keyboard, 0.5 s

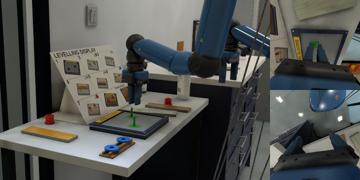R 417 265 1505, 0 100 0, -67 0 -74, 94. L 5 328 1314, 0 100 0, 83 0 -56, 17. Base. Camera 1290, 0 21 98, 100 -2 0

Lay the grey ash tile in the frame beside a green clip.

L> d25 r1 w30 e20 z40
